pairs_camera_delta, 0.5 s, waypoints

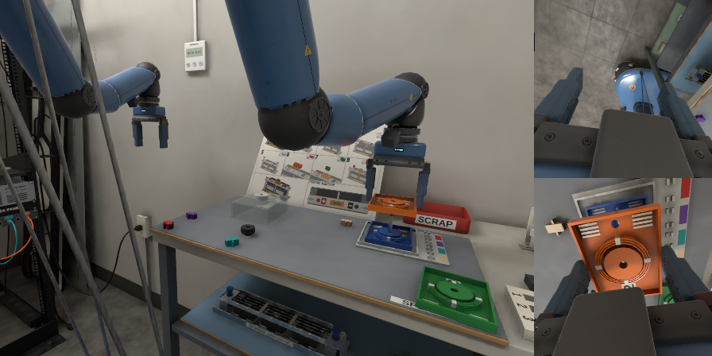R 276 44 604, -3 98 19, 89 11 -44, 89. L -393 -116 937, -3 98 20, 94 9 -32, 94. Base. Camera 261, 3 -98 -20

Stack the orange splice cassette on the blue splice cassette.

R: position x=-1 y=+20 z=+4 grip=-5 | L: position x=+0 y=+0 z=+0
